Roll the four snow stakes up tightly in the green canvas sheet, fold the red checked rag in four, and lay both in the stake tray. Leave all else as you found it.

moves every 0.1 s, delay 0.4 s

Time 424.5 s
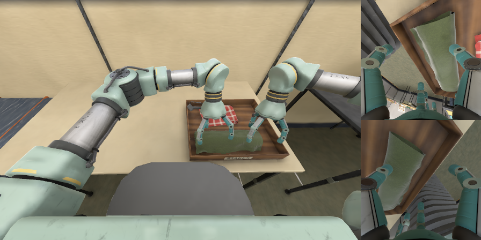C550 R584604320497593464500464407125t500429646i561535647m439535647e630540287 L535605321509592461488540591126t500571647i561465647m439465646e461552326 E500550

R494502510494499498500 L503504509495507501500
R493502510494499498500 L503507507496506501500
R494504509494499499500 L502513504497504501500
R495507507495500499500 L501518501
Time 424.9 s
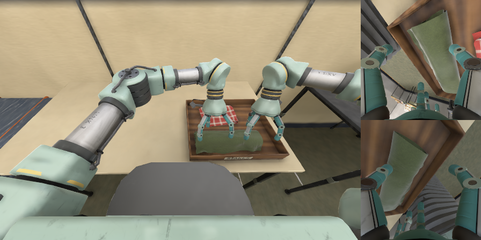C550 R582605323497591459500459409125t500429646i561535647m439535647e626539292 L536606324505589455494545589126t500571647i561465647m439465646e468551325 E500550

R496513504 L500522498
R497518501 L499522497500501500500
R498521499 L499520495
R499521497 L499516494
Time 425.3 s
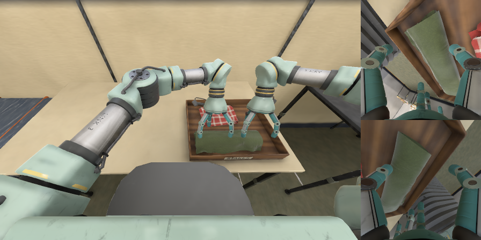C550 R581606326499588452500452412125t500429646i561535647m439535647e621540298 L537609326500587450499550587126t500571647i561465647m439465646e475552322 E500550

R499519496500500500500 L499511491
R499516494 L499506488
R499511491 L498503486
R499507488 L498500485
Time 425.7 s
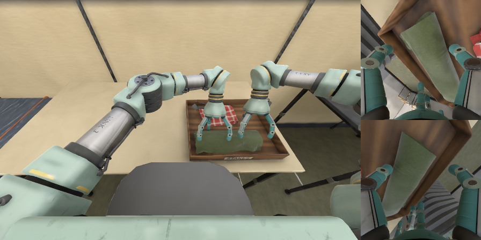C551 R580612327500587450500450413125t500429646i561535647m439535647e619543300 L538615326500586450500550586126t500571647i561465647m439465646e476556322 E500550

R499503486 L498500484t500499500
R499501485 L499500483
R499499485 L499500483
R499499485 L499500484t500499500
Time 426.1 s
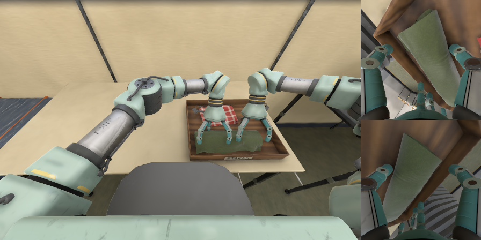C551 R580617326500587450500450413125t500429646i561535647m439535647e620545300 L538618324500587450500550587126t500572647i561465647m439465646e475557322 E500550

R499499485 L499500486
R499499485 L499500489t500498500
R499499487 L499500492
R499498490t500501501
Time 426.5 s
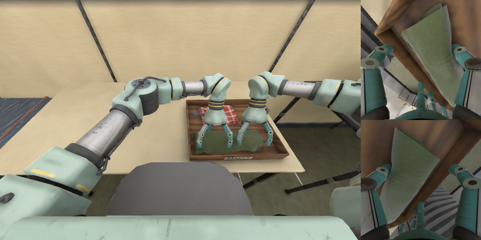C550 R580618322500587450500450413125t500429646i561535647m439535647e622546298 L538618320500587451500549587126t500572647i561465647m439465646e472558323 E500550

hold
hold
R499499498t500502500
Lt500498501
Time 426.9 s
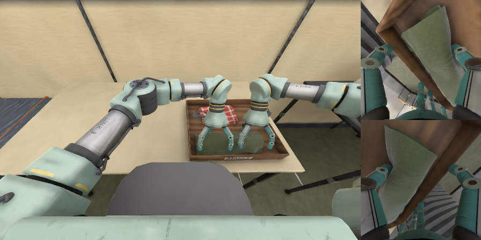C550 R580618318500587450500450413126t500428646i561535647m439535647e624547295 L537618317500587451500549587126t500571646i561465647m439465646e471559323 E500550

Rt500502500
hold
hold
R499498497 L499499497
R499498496 L499499495
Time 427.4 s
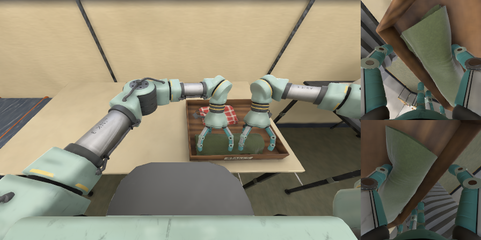C550 R580618317500587450500450413125t500429647i561535647m439535647e625547295 L537618317500587451500549587126t500571647i561465647m439465646e471559323 E500550

R499498494 L499498493
R499498492 L499498491
R499498490 L499497489t500499500
R499498489 L499497489
R500498488 L499498488
R500498488 L499498488t500500501
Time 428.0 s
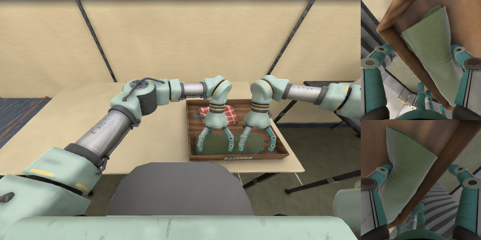C550 R580618316500587450500450413125t500429647i561535647m439535647e625547294 L537618316500587451500549587125t500570647i561465647m439465646e471559323 E500550

R499498488 L499499488t500501500
R499498488 L498499488
R499498489 L498499489
R499499489 L498499489t500499500
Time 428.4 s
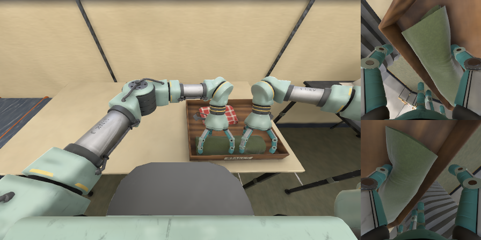C550 R580617313500587450500450413125t500429647i561535647m439535647e626547293 L538617313500587450500550587125t500570647i561465647m439465646e470559323 E500550

R499499491t500501500 L499498491
Rt500501500 L499498492t500498500
R499498496t500500499
Rt500499500
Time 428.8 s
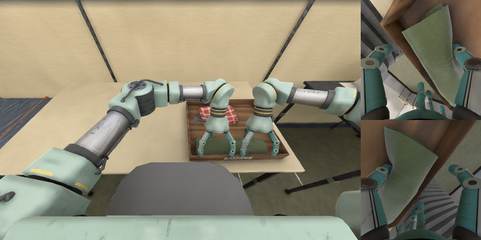C550 R580617310500587450500450413125t500429647i561535647m439535647e628547291 L537617310500587450500550587126t500572647i561465647m439465646e469560324 E500550

L499499498
hold
hold
Rt500501500
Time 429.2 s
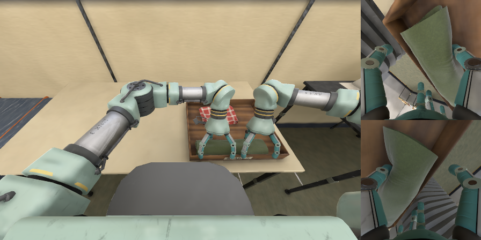C550 R580617308500587450500450413125t500429646i561535647m439535647e629547290 L537617308500587450500550587126t500571646i561465647m439465646e468561324 E500550

R499499498
R499499497 L499499497
R499499496 L499499496
R499499495 L499499495
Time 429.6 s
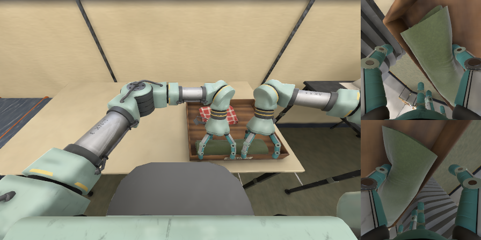C550 R580617308500587450500450413125t500429646i561535647m439535647e629547290 L537617308500587450500550587126t500571646i561465647m439465646e468561324 E500550

R499498494 L499498495
R499498494
R499498495 Lt500500501
L499499497
L499499498
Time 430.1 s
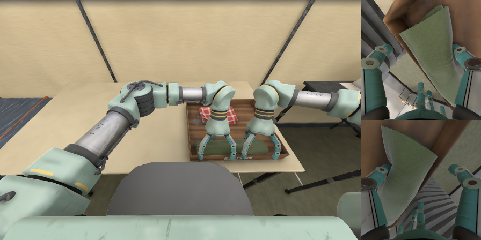C550 R580617308500587450500450413125t500428646i561535647m439535647e629548290 L537618307500587450500550587126t500571646i561465647m439465646e468561324 E500550

Rt500502501 Lt500499500
hold
hold
hold
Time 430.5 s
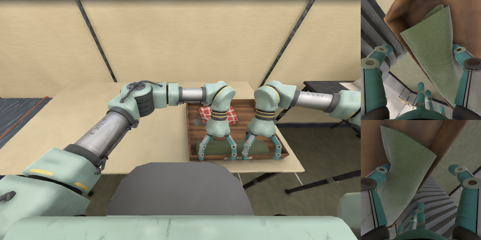C550 R580617306500587450500450413125t500429647i561535647m439535647e629548289 L537617306500587450500550587126t500571647i561465647m439465646e468561324 E500550

R499498501 L499498501
R499498504 L499498504
R499497509t500501500 L499497509
R499497513 L499496513
R499494517t500499500 L499494517
R499491519 L499491519
R499483519 L499484519
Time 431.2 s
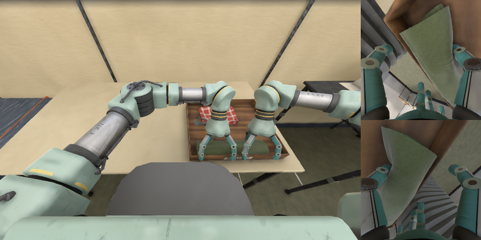C550 R580617307500587450500450413124t500430647i561535647m439535647e629548290 L537617307500587450500550587126t500571647i561465647m439465646e468561324 E500550

R500476517 L498476517
R502468514503500500500 L495469514503500500500e500481501
R507463511506500500500 L491463510506500500500e493476503
R516458507511500500500 L482458506511500500500
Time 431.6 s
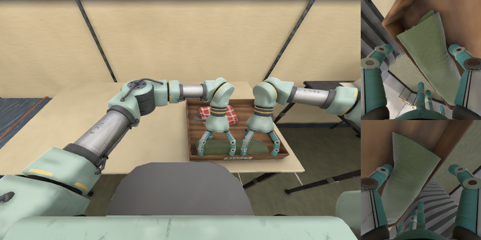C550 R580616312500587450500450413125t500429647i561535647m439535647e627546292 L537616312500586450500550586126t500571647i561465647m439465646e470558324 E500550

R525454502517500500500 L472454503517500500500
R537454499521500500500 L461454499521500500500
R545456497523500500500 L452456497523500500500
R551462496523500499500 L447461496523500500500
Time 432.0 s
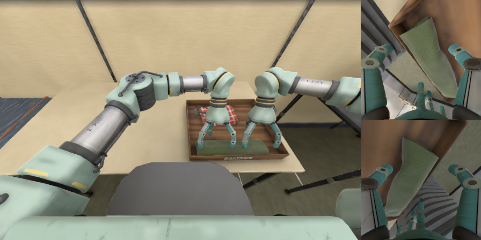C551 R581609316499588452500452412125t500429647i561535647m439535647e626542292 L537609316500587451500549587126t500571647i561465647m439465646e469553324 E500550

R552467497521500499500 L446467497521500500500
R545474497517500499500 L453474497517500500500
R536481498513500499500 L462481498512500500500
R522488498 L476488498508500500500
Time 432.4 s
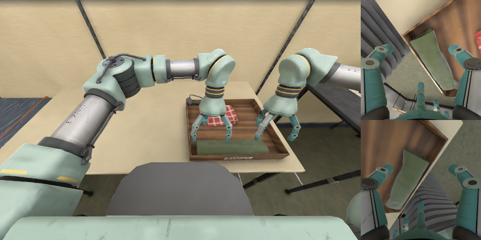C550 R592594318499596472500472404125t500429647i561535647m439535647e636535276 L526594318500596471500529596126t500571647i561465647m438465646e454539326 E500550

R512493499 L486493499
hold
hold
hold
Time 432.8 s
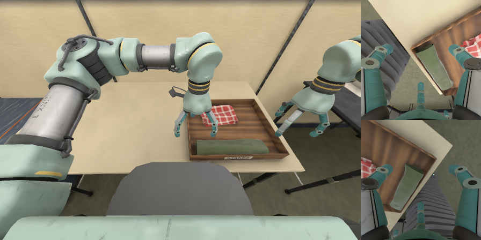C550 R606587318500599489500489401125t500429647i561535647m439535647e641537263 L512587318500599489500511599126t500571647i561465647m438465646e441531325 E500550

hold
hold
hold
hold
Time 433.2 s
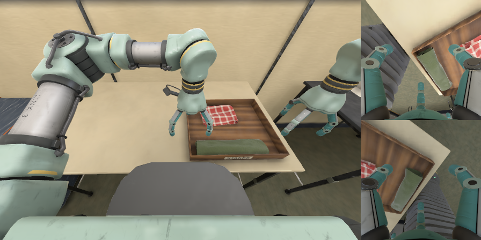C550 R608586318500600491499491400125t500429647i561535647m439535647e642537262 L510586318500600491500509600126t500571647i561465647m438465646e440531325 E500550

hold
hold
hold
hold
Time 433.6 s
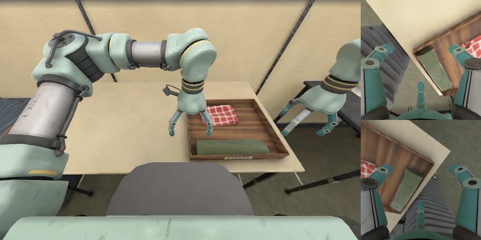C550 R608586318500600491499491400125t500429647i561535647m439535647e642537262 L510586318500600491500509600126t500571647i561465647m438465646e440531325 E500550

hold
hold
hold
hold
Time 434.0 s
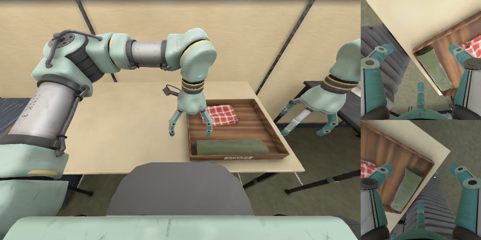C550 R608586318500600491499491400125t500429647i561535647m439535647e642537262 L510586318500600491500509600126t500571647i561465647m438465646e440531325 E500550

done
